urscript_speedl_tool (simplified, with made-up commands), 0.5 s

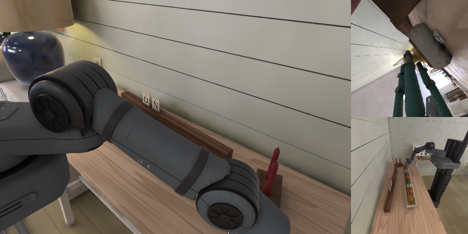R 132 482 512, -30 -1 95, 1 100 1, 44. Base. Camera 570, 1 49 87, 100 -3 0

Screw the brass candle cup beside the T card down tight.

speedl(in_tool([0.001, -0.004, 0.002, -0.37, 0.00, 0.00]), a=5)
rq_move(147)
set_base([0.000, 0.000, 0.000])
